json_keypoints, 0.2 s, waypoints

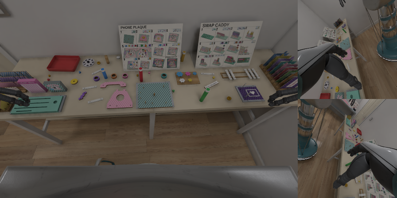R 320 -490 1109, 0 0 -100, 35 94 0, 96, tips 15 -12 123, 21 106 124, 4 106 125. L 320 489 1109, 0 0 -100, -34 94 0, 96, tips 15 12 123, 21 -106 124, 4 -106 125. Base. Head 0 57. Camera 96 0 1513, 54 0 -84, 0 -100 0
{"right": {"points": [319.6, -490.9, 1229.0, 299.7, -544.8, 1108.7, 339.9, -436.0, 1109.2], "thumb": [15.0, -12.0, 123.1], "index": [21.2, 105.6, 124.2], "middle": [4.1, 106.3, 125.3]}, "left": {"points": [319.8, 489.5, 1229.3, 299.5, 543.4, 1109.1, 339.5, 434.5, 1109.5], "thumb": [15.2, 12.0, 123.1], "index": [21.2, -105.7, 124.2], "middle": [4.1, -106.2, 125.3]}, "base": [0.0, 0.0, 0.000], "head": [0.000, 0.999]}

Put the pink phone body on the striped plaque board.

{"right": {"points": [320.1, -490.1, 1204.0, 299.4, -544.7, 1084.2, 340.3, -436.2, 1083.7]}, "left": {"points": [320.2, 489.4, 1203.3, 299.0, 543.2, 1083.2, 340.1, 434.7, 1083.4]}, "head": [-0.001, 0.993]}
